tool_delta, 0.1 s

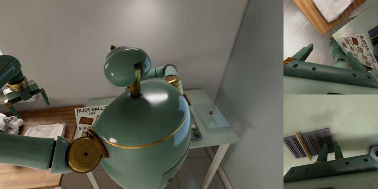R -100 812 978, 0 100 0, 99 0 13, 20. L -503 458 516, 0 100 0, 69 0 72, 110. Base. Camera 891, -2 61 79, 100 3 0

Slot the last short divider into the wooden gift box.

R494448500500500501500 L500500500500500500500
